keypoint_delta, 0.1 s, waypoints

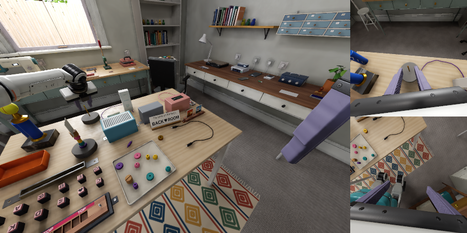R 259 164 105, 0 100 0, 99 0 -11, 128. L -510 361 557, -45 81 37, 64 0 77, 40. Base. Head 6 38. Camera 473, 0 62 79, 100 0 0

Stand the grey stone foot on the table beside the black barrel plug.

R500500500 L487526512500501500500500500 B500500500 E497500
